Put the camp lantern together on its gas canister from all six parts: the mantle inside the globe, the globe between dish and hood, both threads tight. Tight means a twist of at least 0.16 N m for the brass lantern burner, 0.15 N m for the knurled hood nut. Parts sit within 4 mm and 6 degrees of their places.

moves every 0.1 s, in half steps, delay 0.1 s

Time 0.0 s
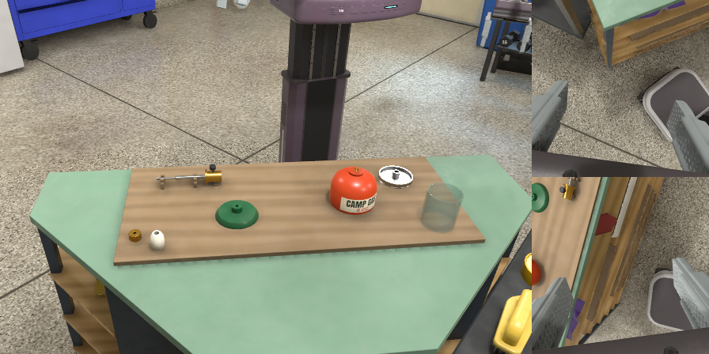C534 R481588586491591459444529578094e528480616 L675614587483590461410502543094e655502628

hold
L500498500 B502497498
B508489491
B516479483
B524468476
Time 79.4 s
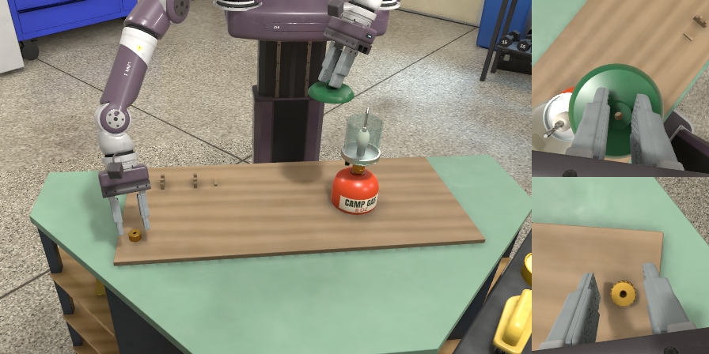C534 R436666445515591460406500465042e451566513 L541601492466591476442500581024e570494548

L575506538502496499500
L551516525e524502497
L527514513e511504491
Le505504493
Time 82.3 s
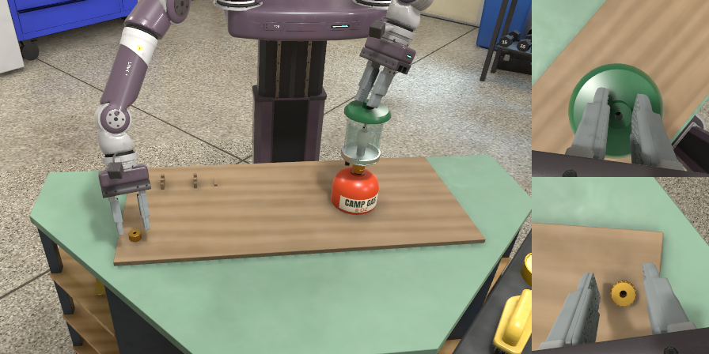C534 R436666445515591460406500465042e451566513 L557609482467591476440500580024e578501538

L503510503
L503510503
L503508503
L503508503
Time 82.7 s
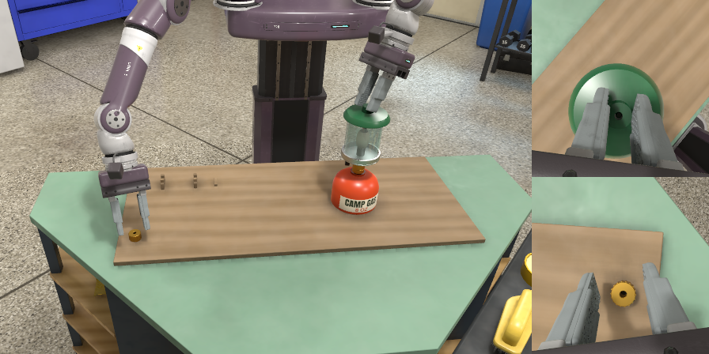C534 R436666445515591460406500465042e451566513 L557611482467591476440500580024e578502537

L503508503
L501508504
L501508504
L503508503
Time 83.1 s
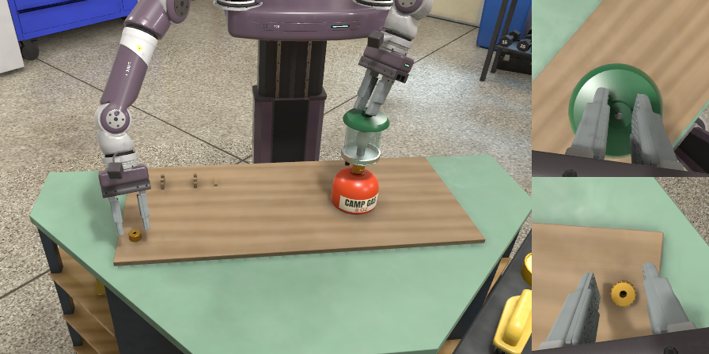C534 R436666445515591460406500465042e451566513 L557613482468591476440500580024e578504536

L503508503
L503508503
L503506503
hold
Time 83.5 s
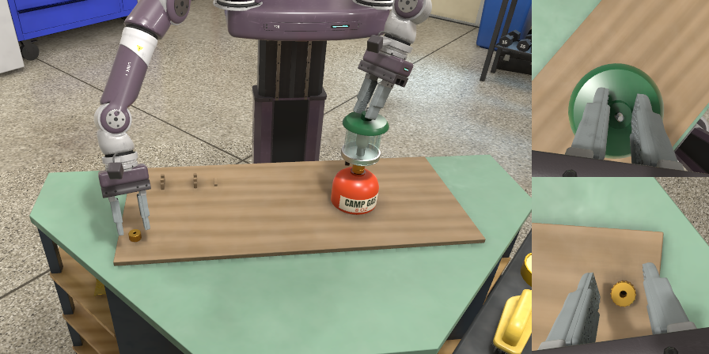C534 R436666445515591460406500465042e451566513 L557615482468591476440500580024e578505535

L503498503
hold
hold
hold
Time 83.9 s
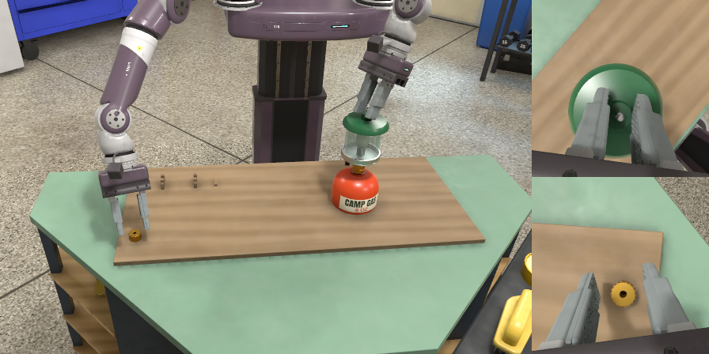C534 R436666445515591460406500465042e451566513 L557615482468591476440500580024e578505535

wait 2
R501498504
R501500507
R501502510
R501504510
R501506507
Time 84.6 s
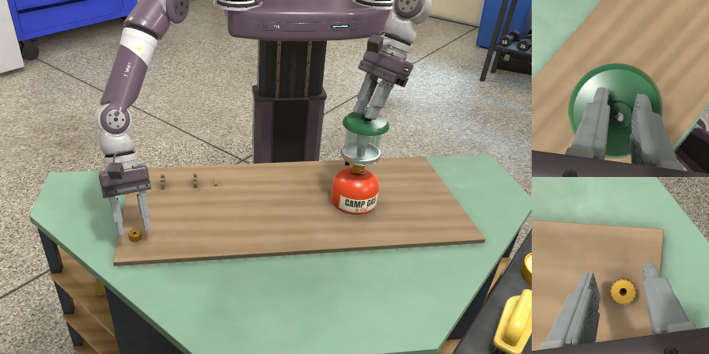C534 R436667446515591460406500465042e451566513 L557615482468591476440500580024e578505535

R501506504
R503506503
R503508503
R503508503
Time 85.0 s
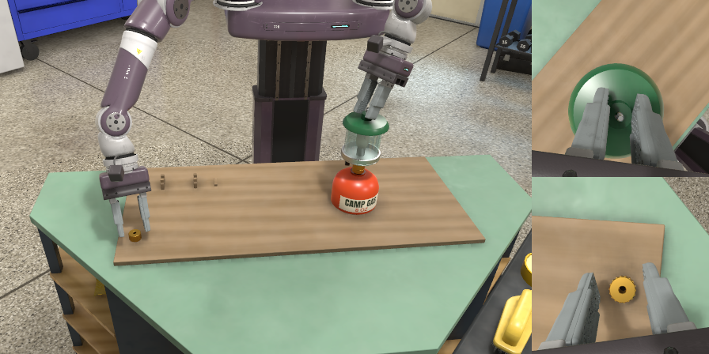C534 R436669446515591460406500465042e451568513 L557615482468591476440500580024e578505535

R501506502
R501508502
R501508504
R501504504
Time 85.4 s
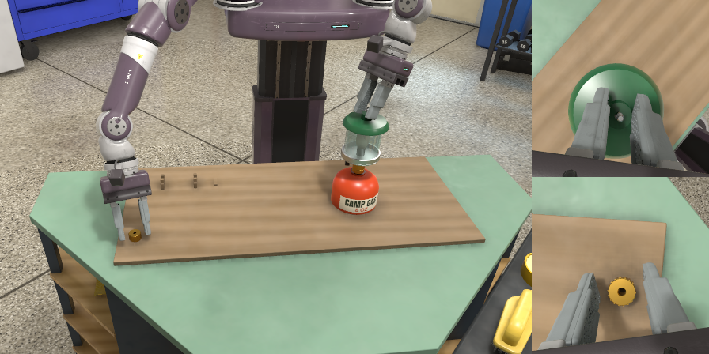C534 R436672446515591460406500465042e451571513 L557615482467591476440500580024e578505535

R503500503
hold
hold
hold
R501498502500500500460 L501498504500500500518
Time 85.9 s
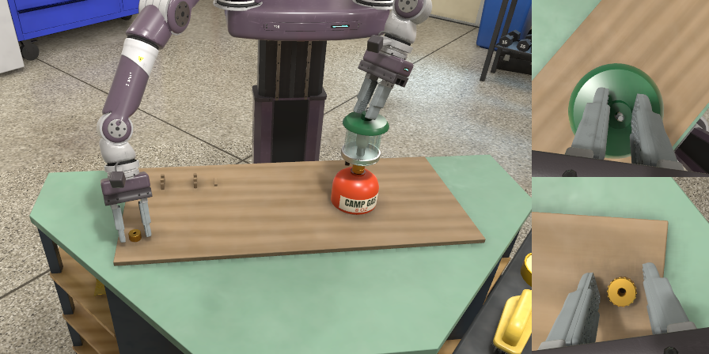C534 R436672446515591460406500465042e451571514 L557615482467591476440500580024e578505535

R501498502500500500460
R501496504500500500466
L501500502
R503480503 L508490506
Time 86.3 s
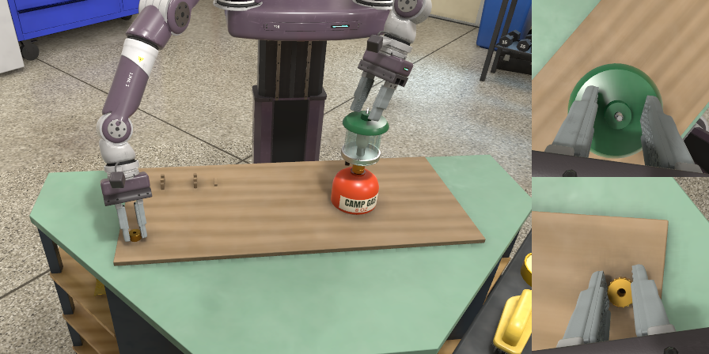C534 R436672446515591461406500465024e451572514 L557615482468591476440500580042e578505535

R505454503 L517474514
R523432509498496501500 L535464520500494500500
R552424521500492500500 L560464520500486500500
R580428531502488499500 L577476515502478499500
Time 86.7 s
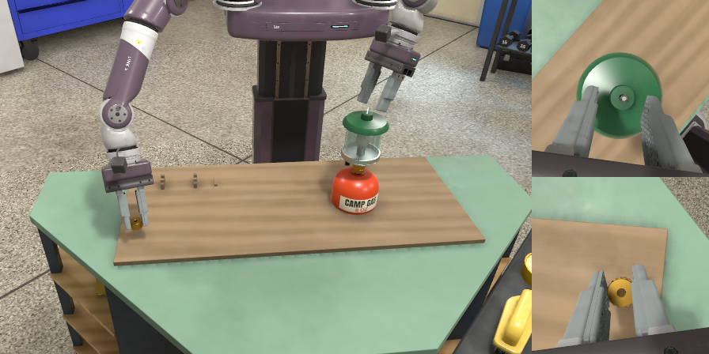C534 R439663447515590460407499464024e452562513 L562610484468591475437500578042e580501538

R597440535502484499500 L586496508503474497500
R601450534502482499500 L585510500503470497500
R601454534502482499500 L581514499503468497500
R602454536502482499500 L571512502503472497500
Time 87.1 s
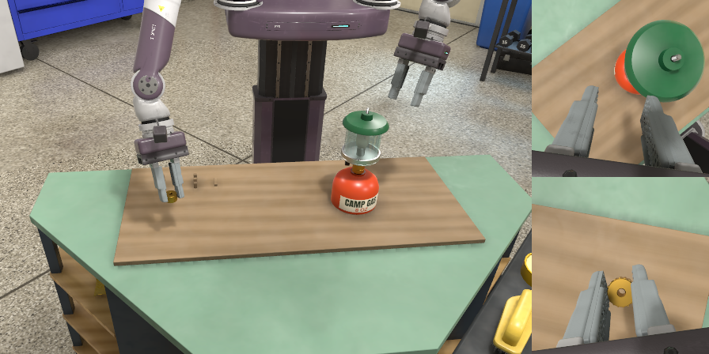C534 R461649454520590462412499453024e464540515 L582609485476592470421499562042e590499541

R604454537502482499500 L556508504500480497500
R602452538502482499500 L535506504500486497500
R601452537502482499500 L515502503
R601454537502482499500
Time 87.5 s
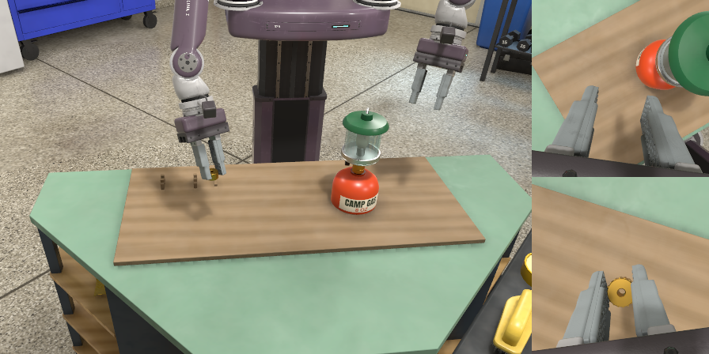C534 R480640461523591465418499443024e473531518 L590611485480593468415499553042e593500541

R601454537502482499500
R600452535502482499500
R601452537502482499500
R601454537500482497500
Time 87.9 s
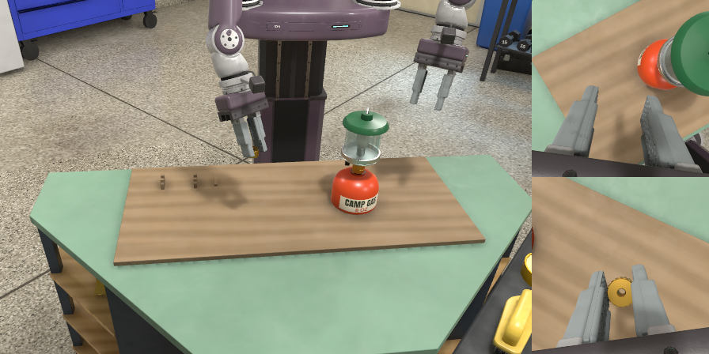C534 R505629468528591469427499432024e488518524 L590611485480593468415500553042e593500541

R601454537500482497500
R600452535500482500500
R600452535500482500500
R600452535502482499500
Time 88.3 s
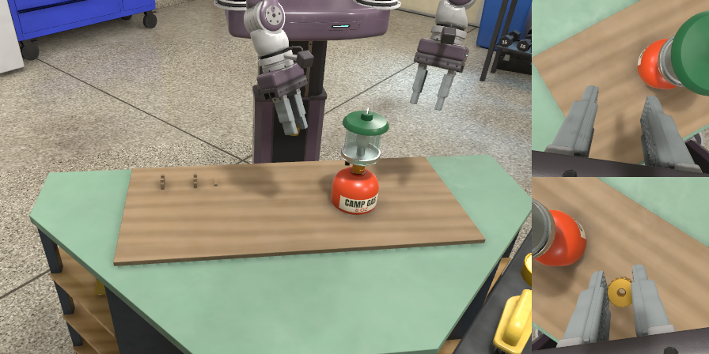C534 R526619475532591472436499423024e499509530 L591611485480593468415500553042e593500541

R600454535502482499500
R600454535502482499500
R600452535502482499500
R586464532502484499500
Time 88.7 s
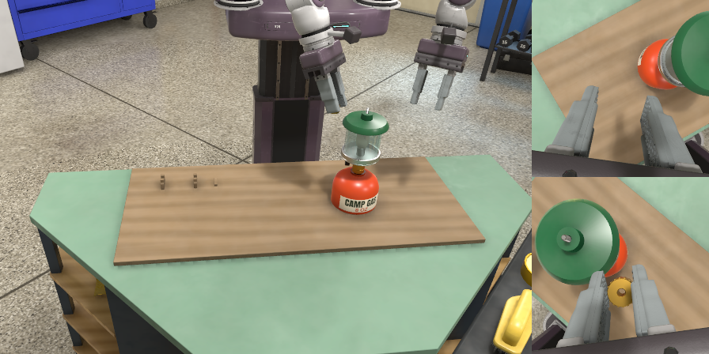C534 R548609482535591477446499416024e509502535 L591611485480593468415500553042e593500541

R563482524500488497500
R537496515
R514498507
hold
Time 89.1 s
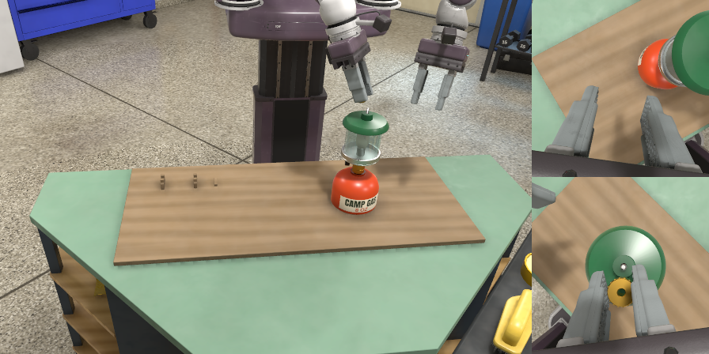C534 R557608486537591479451500413024e513502537 L591611485480593468415500553042e593500541

hold
hold
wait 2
R496500501 L497498503
R494500502
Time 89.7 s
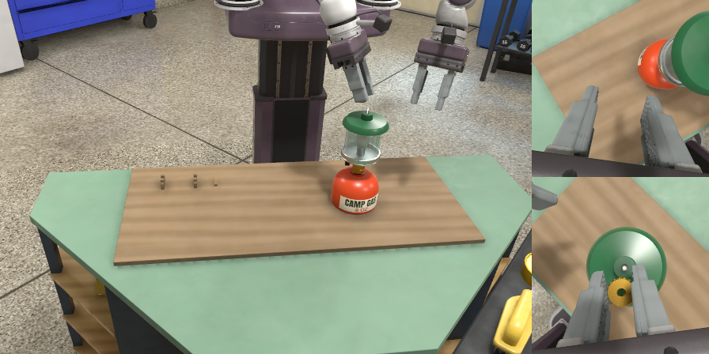C534 R557608486537590479451500413024e513502536 L591611485480593468415500553042e593500541

hold
L497498503
hold
R501498502
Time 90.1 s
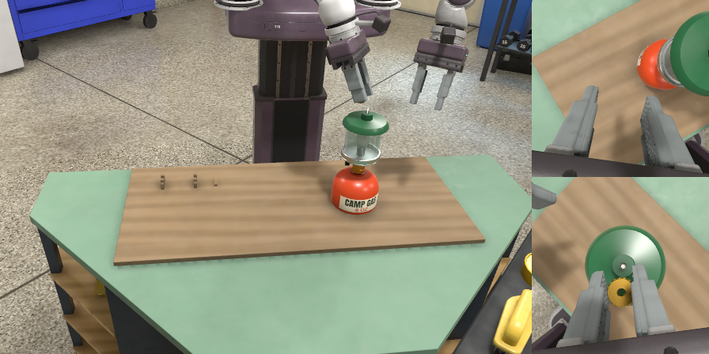C534 R556608486537590479451500413024e513502537 L590611485480593468415500553042e593500541

R510498494
R518500487
R518506487
R515506490
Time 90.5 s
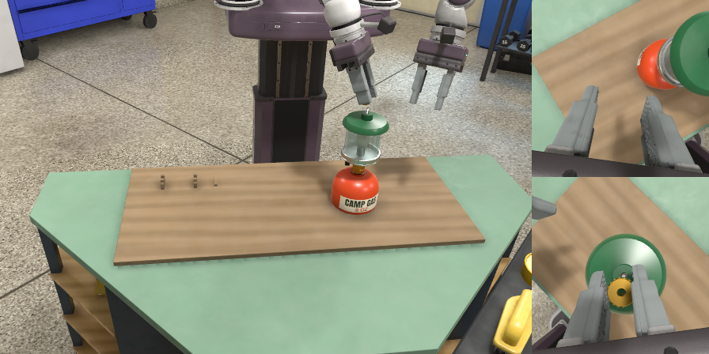C534 R560609483537591479451500413024e515503535 L590611485480593468415500553042e593500541

R507502496
hold
R498498501
hold
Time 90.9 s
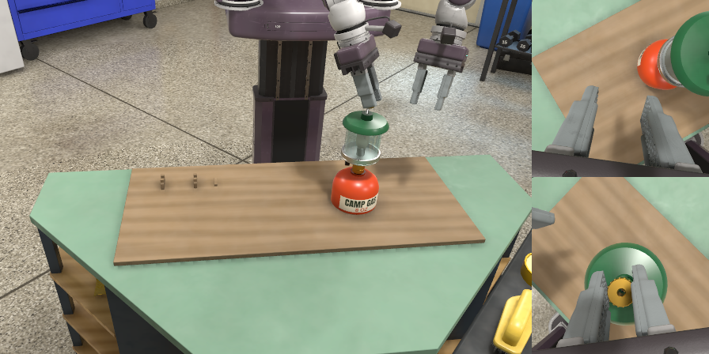C534 R561609482537591479451500413024e516504534 L590611485480593468415500553042e593500541

hold
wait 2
R497502503
R497506503
R498508501
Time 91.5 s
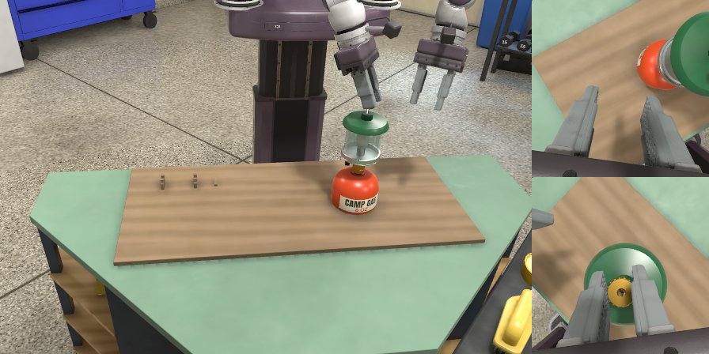C534 R561610482537591479451500413024e516505534 L590611485480593468415500553042e593500541

R498510501
R497510503
R497508503
R497498503
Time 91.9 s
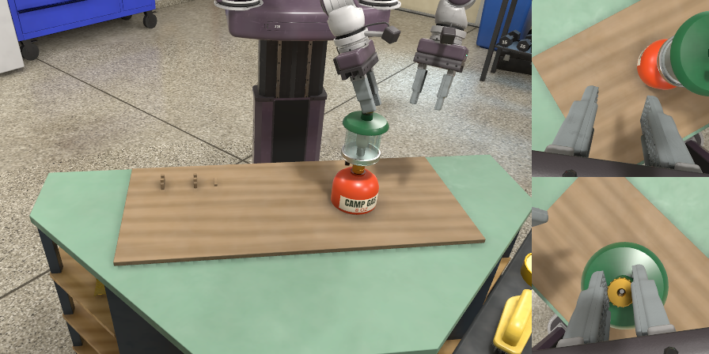C534 R561612482537591479451500413024e517506533 L590611485480593468415500553042e593500541

hold
R498498501
hold
hold
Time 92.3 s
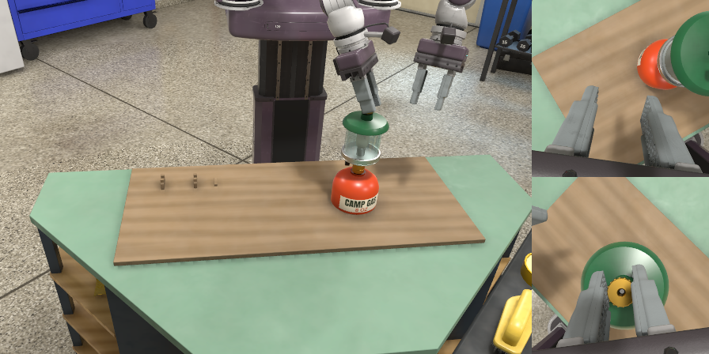C534 R561612482537591479451500413024e517506533 L590611485480593468415500553042e593500541

hold
R498498501500500500518
hold
hold
R494484505
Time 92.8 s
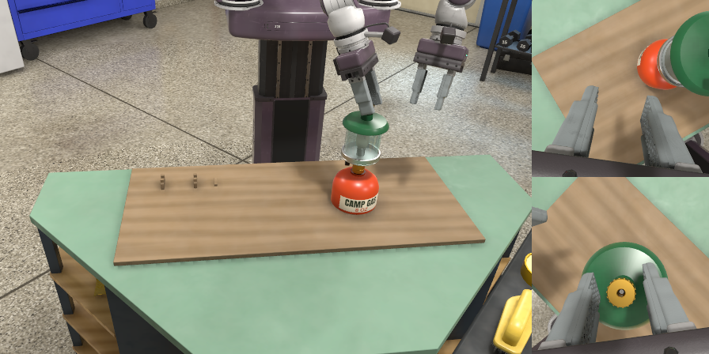C534 R561612482537591479451500413042e517506533 L590611485480593468415500553042e593500541

R488460508
R464454505500504500500 L481492503505498496500
R431466499501508502500 L456486501512496492500
R410484494501510502500 L429478498521494490500
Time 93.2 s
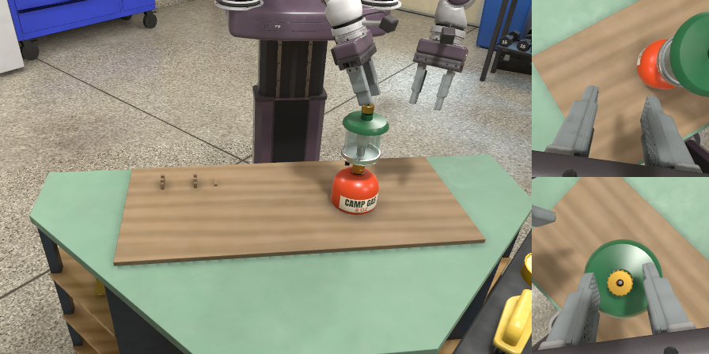C534 R558606483537590479450500414042e513501536 L589611485481593470415500552042e592499541

R404500490501512502500 L412474497525492486500
R402512487503514503540 L407472496528490484500
R402514487501514504540 L408470498530490482500
R400516489501514504532 L421478500525490483500
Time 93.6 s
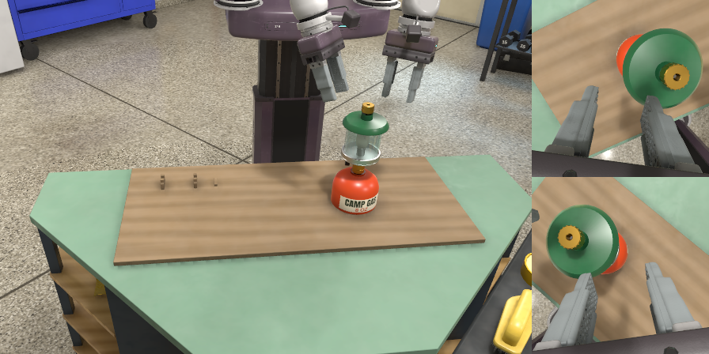C534 R538605480534591477442501418063e504499536 L572605484491599486412499548042e579498539

R399514490501514504500 L445500500518492490500
R399514490501514504500 L470514502510496496500
R402516487503516503500 L490510504
R411514489503514503500
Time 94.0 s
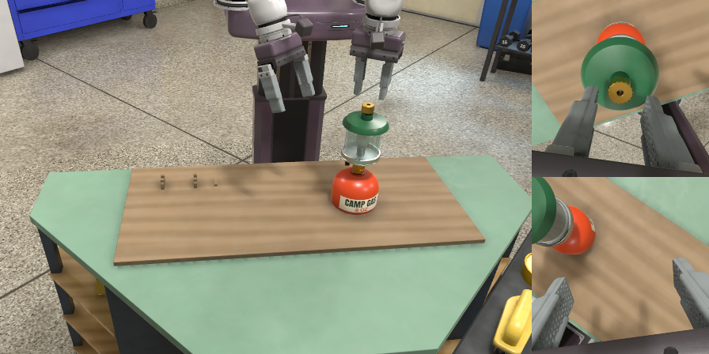C534 R516608477530592474435500424094e494499534 L559605483500600500410500543042e569502535

R431510494501510504500
R453506498501508504500
R479504500500504503500
hold
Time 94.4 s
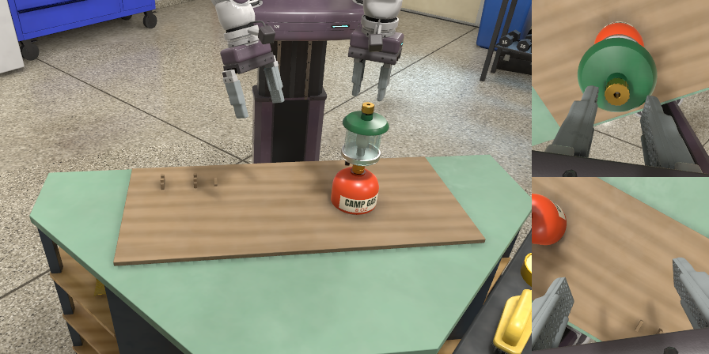C534 R501610475527593473429500430094e487501532 L558605484500600500410500543042e569502535

hold
hold
hold
hold
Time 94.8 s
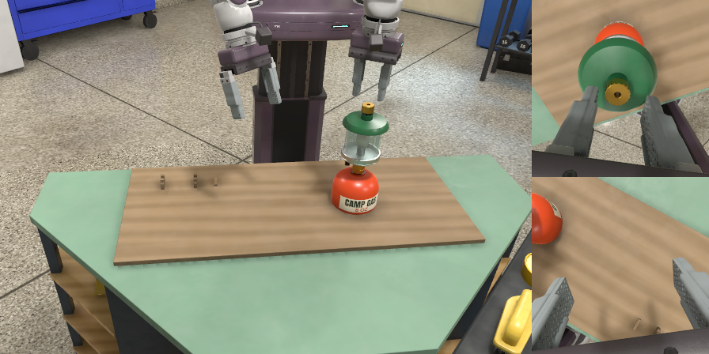C534 R500611475526593473428499430094e486501532 L558605484500600500410500543042e569502535

hold
R503498503
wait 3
L504512502500500500492
L504526502
L503530500500498500500
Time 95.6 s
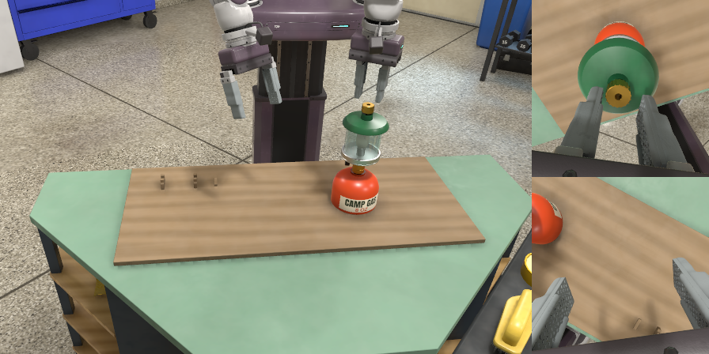C534 R500611475526593473428499430094e486501532 L559607484500600500410500543034e569503535

L503524500
L501514502
L500504503497500500500
hold
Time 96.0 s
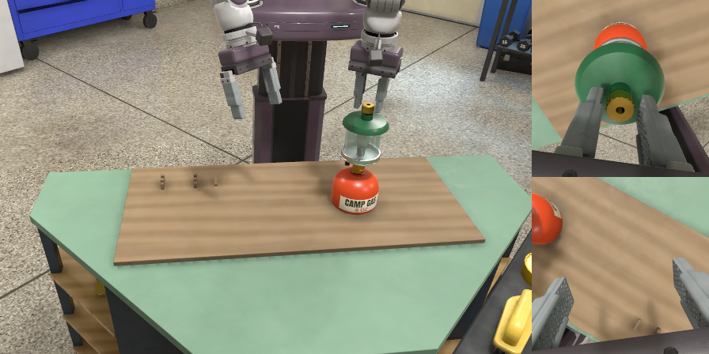C534 R501611475526593473428499430094e487501532 L559612483500600500409500542034e569506532

L501498504500500500466
hold
L501498502
hold
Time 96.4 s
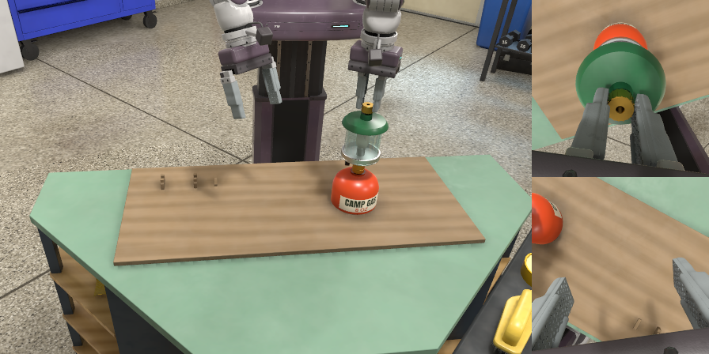C534 R501611475526593473428499430094e487501532 L559612483500600500409500542024e569506532

L500498503500508500500
L500498503500546500500
L501498502500588500500
L501498502500606500500
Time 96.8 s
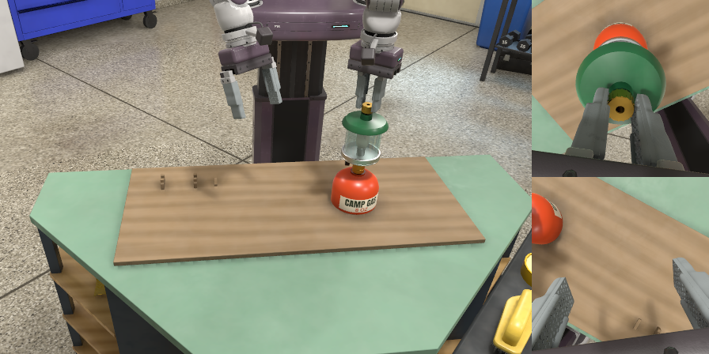C534 R501611475526593473428499430094e486501532 L559612483500600500429500570024e569506532

L501500502500608500500
L501500502501610502500
L501502502501610502500
L501502502501610502500
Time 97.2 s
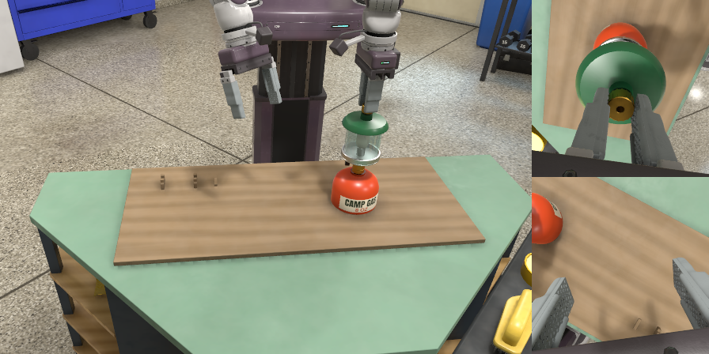C534 R500611475526593473428499430094e487501532 L559612483500600500503500600024e569506532

L501502502501610502500
L501502502501610502500
L501502502500610500500
L500502503500610500500
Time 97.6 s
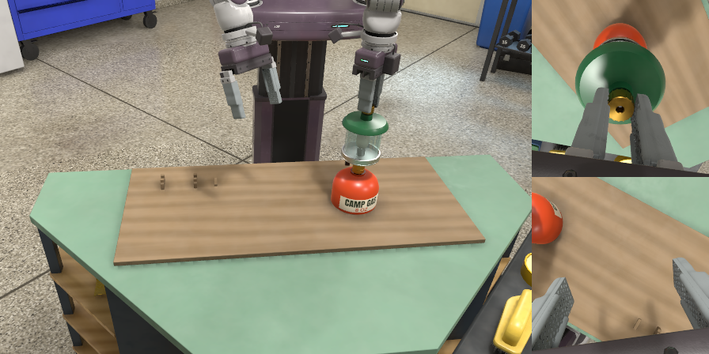C534 R500611475526593473428499430094e487501532 L559612483500600500568500573024e569506532

L500502503500610500500
L501502502501610502500
L501502502501610502500
L501502502500610500500
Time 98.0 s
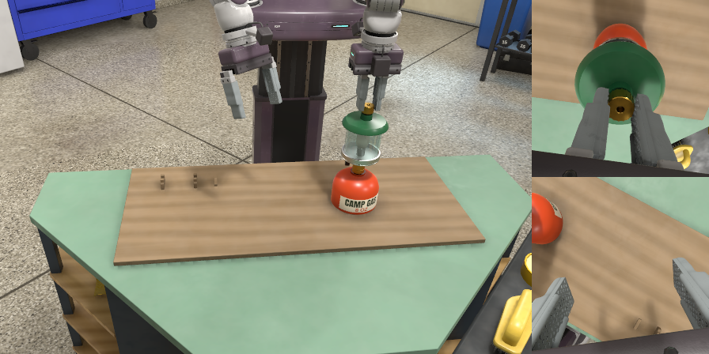C534 R501611475526593473428499430094e487501532 L559612483500600500599500488024e569506532

L498502501500610500500
L498502501500610500500
L501502502500610500500
L501502502501610502500
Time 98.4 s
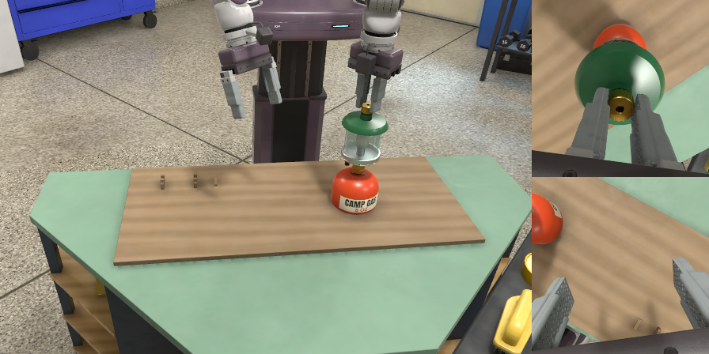C534 R501611475526593473428499430094e487501532 L559612483500600500566500425024e569506532

L498502501500610500500
L500502503500610500500
L500502503500610500500
L500502503501610502500
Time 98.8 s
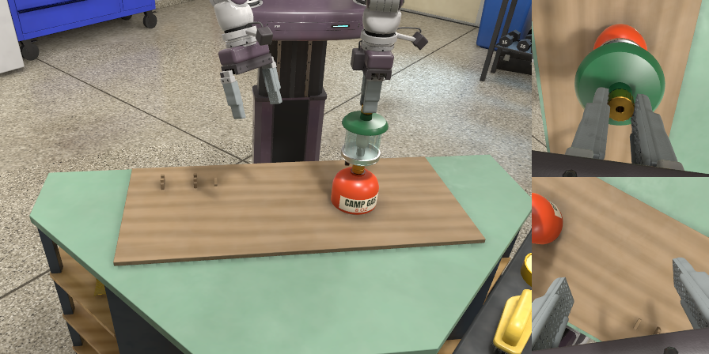C534 R501611475526593473428499430094e487501532 L559612483500600500479500402024e569506532

L500502503501610502500
L500502503500610500500
L500502503500610500500
L500502503500610500500
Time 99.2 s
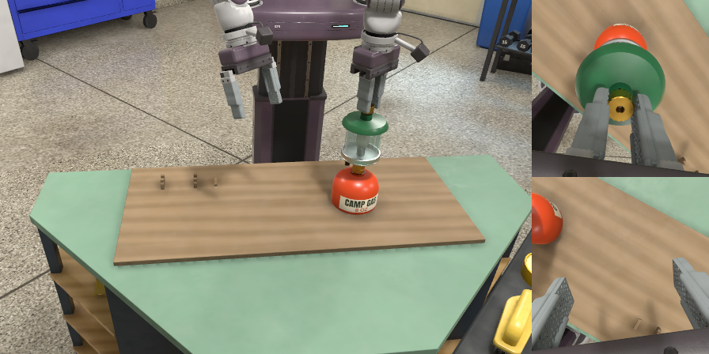C534 R501611475526593473428499430094e487501532 L559612483500600500414500449024e569506532

L500502503500602500500
L500502503500564500500
L500502503500524500500
hold
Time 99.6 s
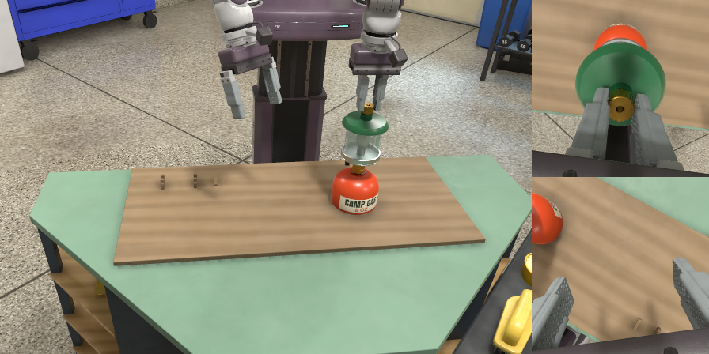C534 R501611475526593473428499430094e487501532 L559612483500600499400500496024e569506533

hold
L500498503500500500500
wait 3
L500500503500452500510
L500502503500406500500
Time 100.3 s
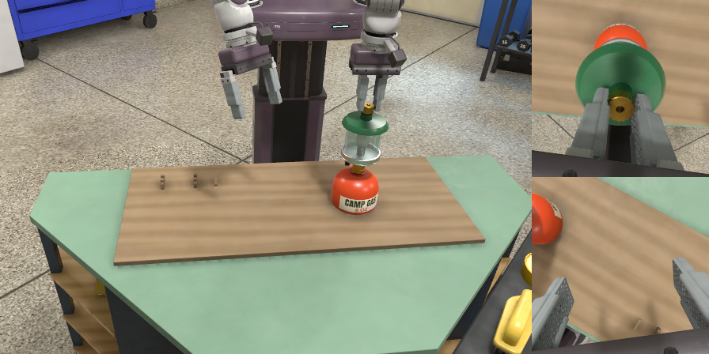C534 R501611475526593473428499430094e486501532 L559612483500600499400500497024e569506533

L500502503500390500500
L501498502500390500500
L501496502499390498500
L503498503499390498500
